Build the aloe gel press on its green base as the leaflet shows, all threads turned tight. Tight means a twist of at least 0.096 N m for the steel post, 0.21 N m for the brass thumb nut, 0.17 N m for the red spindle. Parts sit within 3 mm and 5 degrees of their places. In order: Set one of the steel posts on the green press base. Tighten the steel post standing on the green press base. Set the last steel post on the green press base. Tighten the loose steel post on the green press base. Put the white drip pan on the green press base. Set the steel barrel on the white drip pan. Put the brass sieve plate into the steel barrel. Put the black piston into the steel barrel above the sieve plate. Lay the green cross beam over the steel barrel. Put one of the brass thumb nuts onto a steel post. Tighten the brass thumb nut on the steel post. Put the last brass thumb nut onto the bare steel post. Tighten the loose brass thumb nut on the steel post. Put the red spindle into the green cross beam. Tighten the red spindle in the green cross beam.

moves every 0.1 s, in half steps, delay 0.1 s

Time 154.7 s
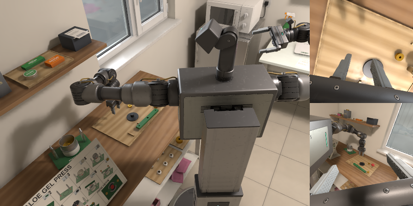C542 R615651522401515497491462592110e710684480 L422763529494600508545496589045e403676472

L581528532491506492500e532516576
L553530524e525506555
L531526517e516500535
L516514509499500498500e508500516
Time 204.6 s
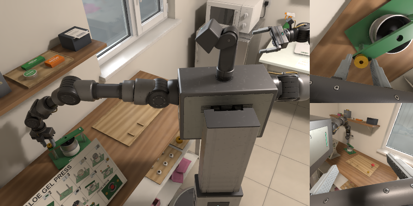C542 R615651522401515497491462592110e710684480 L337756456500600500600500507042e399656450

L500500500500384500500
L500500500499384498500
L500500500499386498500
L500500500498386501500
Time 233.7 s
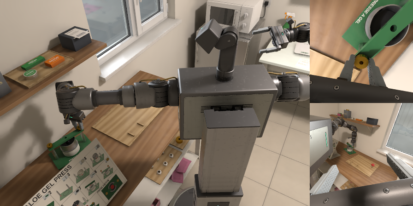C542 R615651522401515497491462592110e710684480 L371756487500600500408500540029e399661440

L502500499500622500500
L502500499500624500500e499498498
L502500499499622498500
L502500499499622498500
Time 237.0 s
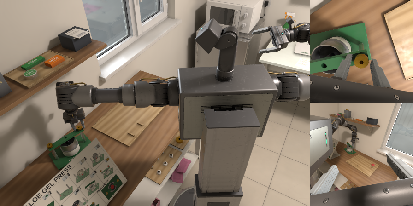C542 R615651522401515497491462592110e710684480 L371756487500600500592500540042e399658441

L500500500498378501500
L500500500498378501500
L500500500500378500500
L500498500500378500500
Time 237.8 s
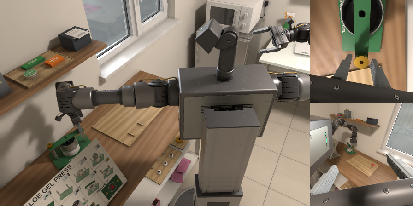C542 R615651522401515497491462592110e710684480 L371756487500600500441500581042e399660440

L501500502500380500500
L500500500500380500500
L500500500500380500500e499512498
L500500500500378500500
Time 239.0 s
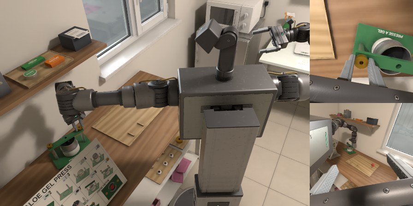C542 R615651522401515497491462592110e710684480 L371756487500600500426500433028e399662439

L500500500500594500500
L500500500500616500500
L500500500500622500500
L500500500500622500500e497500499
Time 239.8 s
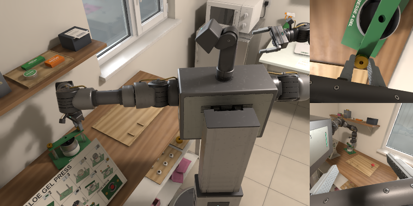C542 R615651522401515497491462592110e710684480 L371756487500600500426500568028e399660440

L500500500500624500500
L502500499500622500500
L502500499500622500500e499500498
L500500500500620500500
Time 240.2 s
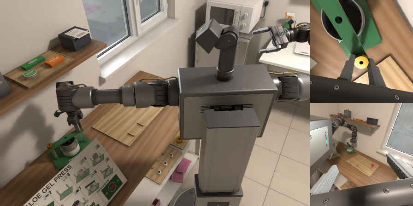C542 R615651522401515497491462592110e710684480 L371756487500600500519500598028e399659440

L500500500500620500500
L502500499500624500500
L502500499500622500500
L500500500499622498500
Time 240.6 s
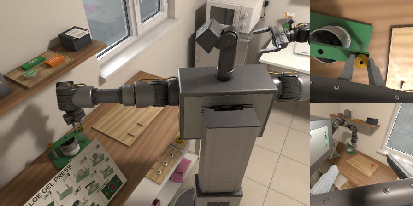C542 R615651522401515497491462592110e710684480 L371756487500600500582500557028e399658441

L499500498499622498500
L502500499500622500500e500500500
L502500499500622500500
L500500500499622498500
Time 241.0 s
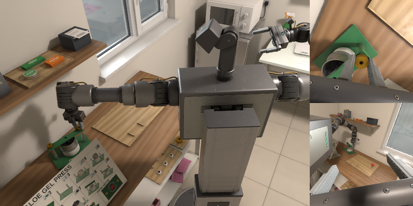C542 R615651522401515497491462592110e710684480 L371756487500600500596500471028e399657441

L499500498500614500500
L501500497500572500500
L500500500500528500500
hold
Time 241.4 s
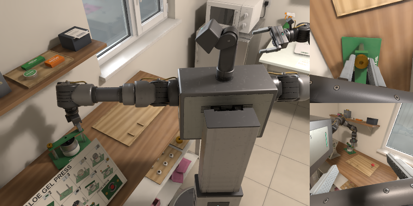C542 R615651522401515497491462592110e710684480 L371756487500600500549500413028e399656442

hold
L500500500500498500514
hold
hold
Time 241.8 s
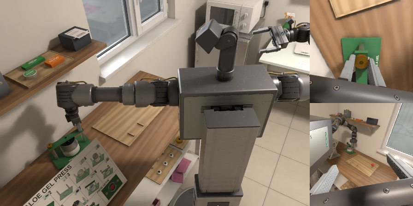C542 R615651522401515497491462592110e710684480 L371756487500600500548500412028e399656442

hold
L499498498500492500500
L500498500500452500500
L502500499500408500500
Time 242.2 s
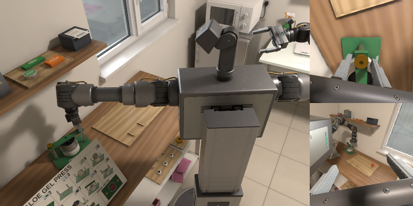C542 R615651522401515497491462592110e710684480 L371756487500600500554500416042e399656442

L502500499500384500500
L500500500500380500500e499510498
L498500501500382500500
L500500500500380500500
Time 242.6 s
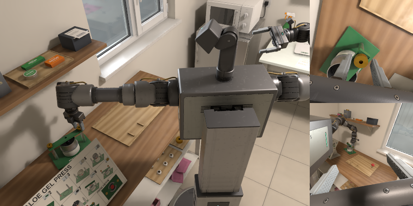C542 R615651522401515497491462592110e710684480 L371756487500600500596500472042e399657441

L500500500500382500500
L500500500500380500500
L500500500500382500500e499510498
L502500499500382500500
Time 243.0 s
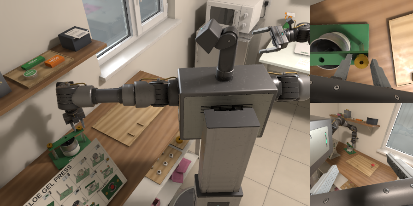C542 R615651522401515497491462592110e710684480 L371756487500600500576500565042e399658441

L500498500500380500500
L499500498500382500500
L500500500500380500500
L501500502500382500500e499510498
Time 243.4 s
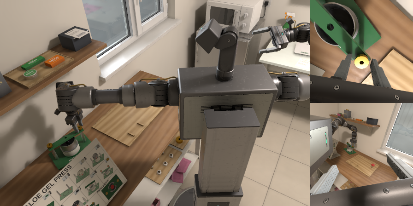C542 R615651522401515497491462592110e710684480 L371757487500600500498500600042e399659440

L500498500500382500500
L500500500500382500500
L501500497498380501500
L500500500500382500500
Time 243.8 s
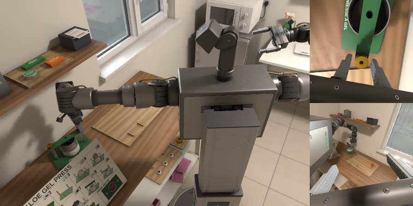C542 R615651522401515497491462592110e710684480 L371756487500600500429500570042e399660440

L500500500500380500500
L500500500500380500500e500510500
L500500500500380500500
L500498500500382500500
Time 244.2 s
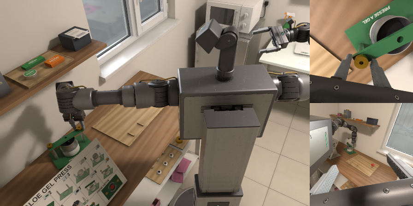C542 R615651522401515497491462592110e710684480 L371756487500600500401500489042e399661440

L499500498500382500500
L500500500500382500500
L500500500500382500500
L502500499500388500479e499510496
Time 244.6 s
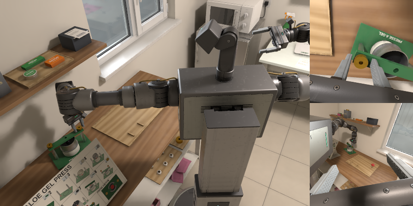C542 R615651522401515497491462592110e710684480 L371756487500600500454500411042e399662440

L502500499500430500500
L500498500502474499500
hold
hold
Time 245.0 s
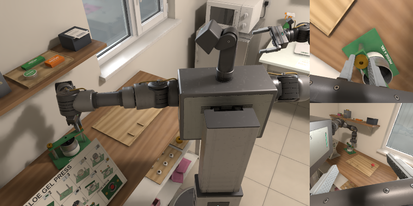C542 R615651522401515497491462592110e710684480 L371756487500600500495500400029e399663439

hold
L500500500500508500492
L500500500500550500500
L500500500500596500500
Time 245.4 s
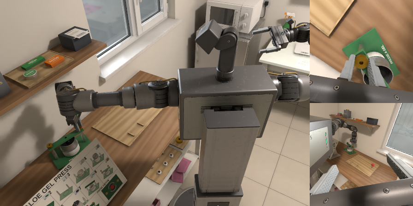C542 R615651522401515497491462592110e710684480 L371756487500600500480500402028e399663439

L500500500500618500500
L500500500500620500500
L500500500500622500500
Re499500498 L500500500500622500500e499500498
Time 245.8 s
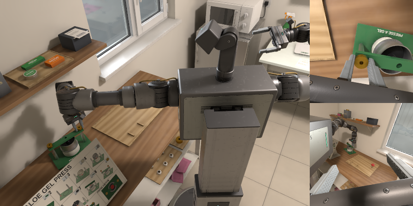C542 R615651522401515497491462592110e710684480 L371756487500600500412500453028e399661440

L500500500500622500500
L500500500500622500500
L500500500500622500500
L500500500500620500500
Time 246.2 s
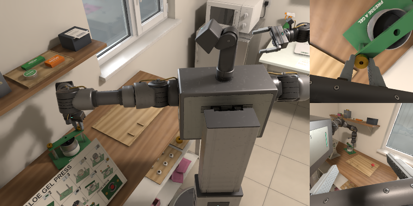C542 R615651522401515497491462592110e710684480 L371756487500600500405500530028e399661440

L502500499500620500500
L502500499500622500500
L502500499500622500500e499498498
L502500499500622500500
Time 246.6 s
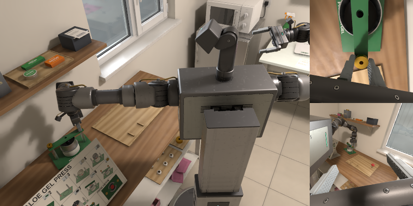C542 R615651522401515497491462592110e710684480 L371757487500600500464500593028e399659440

L502500499499622498500
L502500499500622500500
L502500499500620500500
L502500499500614500500e499500498
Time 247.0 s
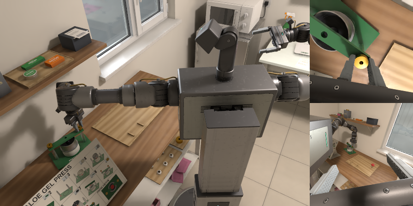C542 R615651522401515497491462592110e710684480 L371757487500600500550500586028e399659441

L502500499500572500500
L502500499500526500500
hold
hold
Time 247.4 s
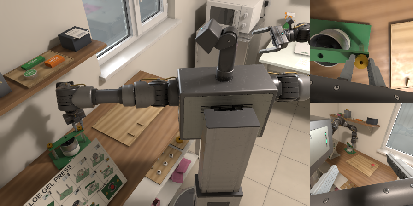C542 R615651522401515497491462592110e710684480 L371757487500600500582500557028e399658441

L501500497500530500500
L501500497500560500500
L501500497500572500500
L501500497498572501500
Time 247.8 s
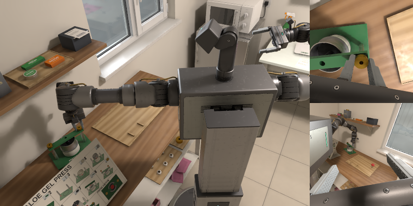C542 R615651522401515497491462592110e710684480 L371757487500600500597500526028e399658441

L501500497498572501500
L499500498500574500500
L501500502500576500500
L501500502500574500500
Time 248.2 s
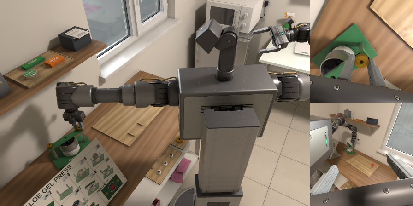C542 R615651522401515497491462592110e710684480 L371757487500600500596500473029e399657441

L501500502500572500500
L502500499500570500500e500502500
L502498499500546500500
hold
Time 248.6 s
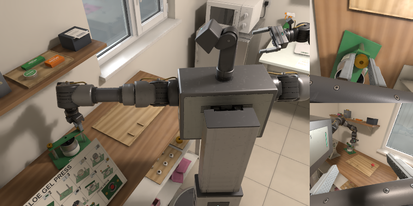C542 R615651522401515497491462592110e710684480 L371757487500600500576500435030e399656442

hold
hold
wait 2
L500500500500520500500
L500500500500536500500
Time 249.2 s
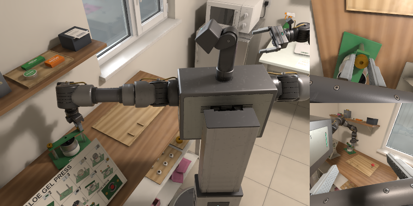C542 R615651522401515497491462592110e710684480 L371757487500600500573500432029e399657441

L502500499500530500500
hold
hold
hold
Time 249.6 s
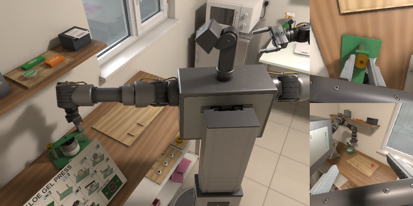C542 R615651522401515497491462592110e710684480 L371757487500600500562500421028e399656442

L502498499499502498514
hold
hold
hold
L500498500500498500500
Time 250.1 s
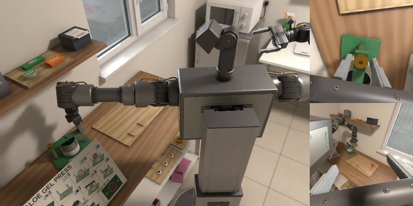C542 R615651522401515497491462592110e710684480 L371756487500600500561500421042e399656442

L500484500500486500500
L501468504501472502500
L512468517506464504500
L524480534511460509507
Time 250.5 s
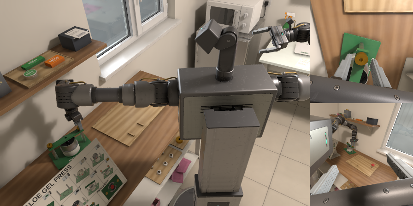C542 R615651522401515497491462592110e710684480 L372752488499600502574502433042e400654440

L540496556518456515500
L554508577525452519513
L563512591534448520500
L566512596538444519506
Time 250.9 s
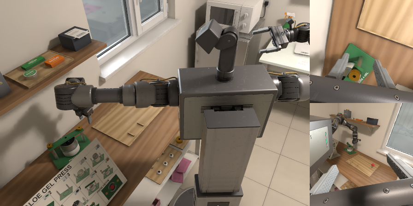C542 R615651522401515497491462592110e710684480 L381752501486598514589519459055e400654438

L569512597541444514500
L570510594539444508504
L571510592536446500500
L573510591532448493500
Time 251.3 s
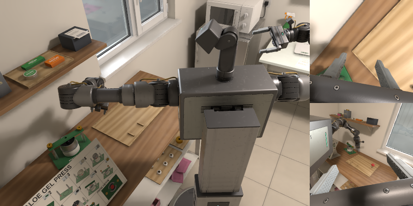C542 R615651522401515497491462592110e710684480 L398755523467589532594531511065e399664450

L575508589525448487500
L578506586521448482504e518552608
L581506582515448476500
L583506582509448470500
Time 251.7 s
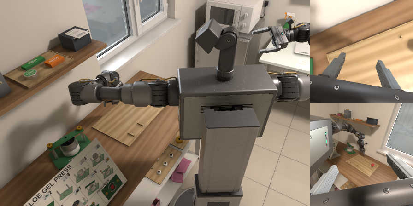C542 R615651522401515497491462592110e710684480 L412756539465587534588517545069e401673466

L588508578500446464500e548518621
L589506575493446462500e551490620
L588500573487444462500e559472617
L590502573483444463500e568468612
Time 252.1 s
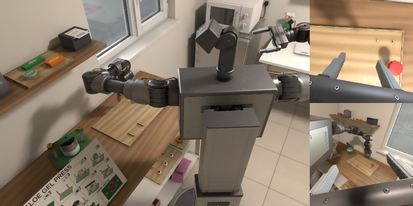C542 R615651522401515497491462592110e710684480 L434758558481596518561497579069e414675498

L585508570482446466500e577472609
L579518566482450472500e582480597
L562534551487464479500e572494575
L539546535492478488500e555512549
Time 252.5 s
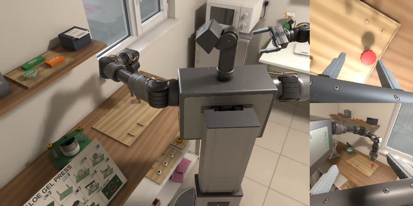C542 R615651522401515497491462592110e710684480 L449760571496600503531498595069e427671515

L522546520496490495500e538520529
L509536508499496498500e520518516
L503518503e506510504
hold
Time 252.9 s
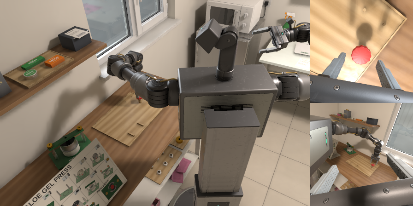C542 R615651522401515497491462592110e710684480 L453769575500600500524500597069e436674522

hold
hold
L498516501
L498534501
